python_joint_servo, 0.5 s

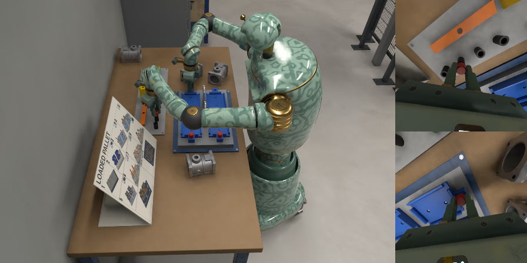R joints 105 48 -90 125 -124 109 56, 430 -178 59, 0 1 -100, -25 -97 -1, 20. L joints 98 2 -79 62 120 -118 -126, 592 -9 53, 0 -1 -100, -70 -72 1, 20. Torso joints 213. Base. Camera 420 1139 1104, -1 -70 -72, -100 2 0
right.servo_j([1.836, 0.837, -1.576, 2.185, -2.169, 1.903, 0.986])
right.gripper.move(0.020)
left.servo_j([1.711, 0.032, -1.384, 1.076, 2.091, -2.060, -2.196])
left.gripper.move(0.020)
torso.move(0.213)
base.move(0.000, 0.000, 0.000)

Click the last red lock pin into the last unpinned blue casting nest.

right.servo_j([1.841, 0.835, -1.571, 2.187, -2.161, 1.909, 0.985])
right.gripper.move(0.034)
left.servo_j([1.743, 0.034, -1.380, 1.077, 2.135, -2.092, -2.176])
left.gripper.move(0.000)
